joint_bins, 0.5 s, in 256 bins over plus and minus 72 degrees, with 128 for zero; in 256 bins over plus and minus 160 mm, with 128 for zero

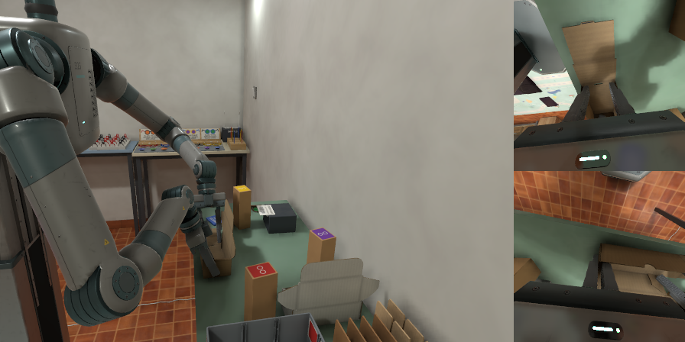R joints 21 25 -66 118 9 -92 67, 446 -63 27, 37 1 -93, -4 100 -1, 7. L joints 42 44 -83 109 60 -49 -25, 449 116 24, 3 -50 -87, 100 5 0, 48. Torso joints 885. Base. Camera 381 -886 619, 21 93 -31, 98 -21 3

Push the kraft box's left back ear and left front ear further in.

128 128 128 128 128 128 128 1 128 129 128 128 128 128 128 80 128 128 128 128
